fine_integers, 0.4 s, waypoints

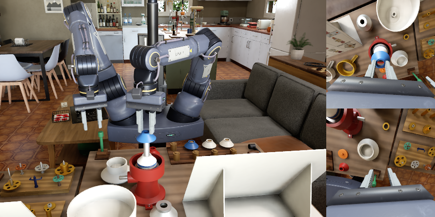R 362 -261 203, 0 0 -100, 27 -96 0, 40. L 518 -74 251, 0 -1 -100, -41 -91 1, 26. Base. Camera 1280 -121 614, -93 12 -36, 13 99 0
36206,-26065,20283,-31101,-4270,62,4045,51768,-7449,25137,30651,-6620,-15,2641,0,0,0

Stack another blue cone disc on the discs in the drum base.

36199,-26058,20285,-31109,-4274,53,4045,51710,-7462,22277,30648,-6620,-24,2409,16,9,1
